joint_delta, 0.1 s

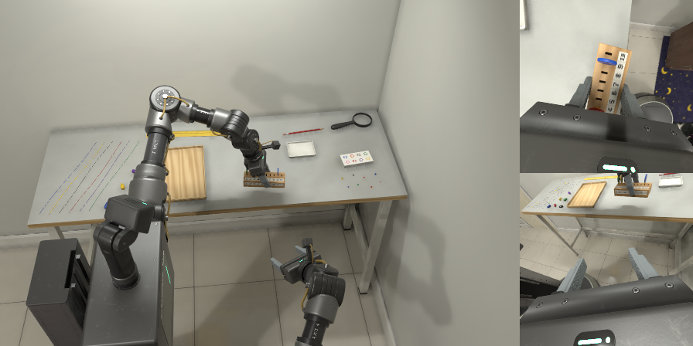R joints 85 5 -68 79 -63 27 -122, 478 154 176, -36 77 -53, 90 43 0, 76. L joints -14 111 5 111 -53 8 -67, 460 549 92, 35 -5 -93, -14 -99 0, 49. Torso joints 600. Camera 328 -728 1519, 6 67 -74, 100 -9 -1

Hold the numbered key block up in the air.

R500500500501500499500500 L481522528561519510482490
